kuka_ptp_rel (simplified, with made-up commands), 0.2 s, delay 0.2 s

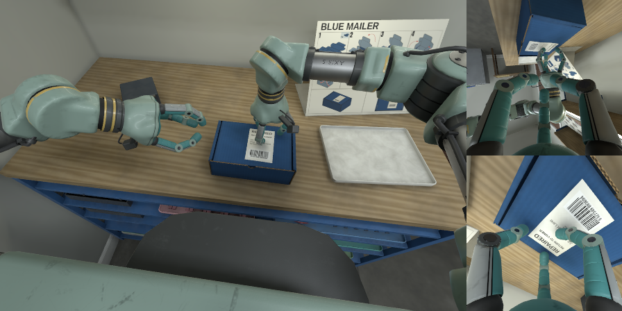R joints 90 15 -97 93 -130 104 127, 518 -35 956, 11 -7 -99, -15 99 -9, 53, tips 0 -38 147, 24 16 145, -33 19 146. L joints 48 68 -46 142 -118 55 104, 404 134 1079, 41 -74 -53, 74 61 -28, 22, tips 0 19 146, 17 -10 146, -17 -9 147. Torso joints 406. Base. Head 7 55. Camera 97 11 1429, 57 7 -82, 13 -99 0

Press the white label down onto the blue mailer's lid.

R: PTP_REL {A1 -0.16, A2 0.39, A3 0.13, A4 3.38, A5 -0.69, A6 0.77, A7 2.60}
R: GRIP(63.0)
R: SET_index({index_x 3.1, index_y 0.5, index_z -0.7})
L: GRIP(23.0)
